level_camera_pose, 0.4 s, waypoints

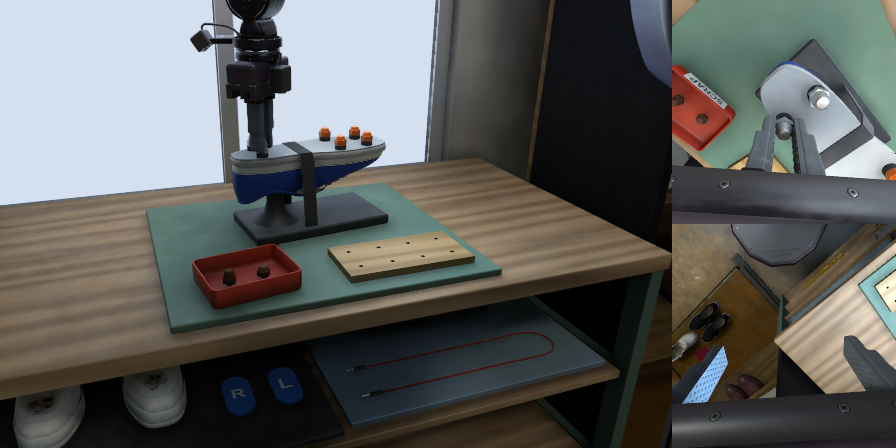R 445 27 717, 0 100 0, -96 0 28, 110. L -110 239 885, 0 100 0, 35 0 94, 15. Base. Camera 406, 0 39 92, 100 -1 0
R611507429500600500404500528110 L473560471500600500535500594015 B500500500

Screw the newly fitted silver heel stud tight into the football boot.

L473560471500600500597500526000
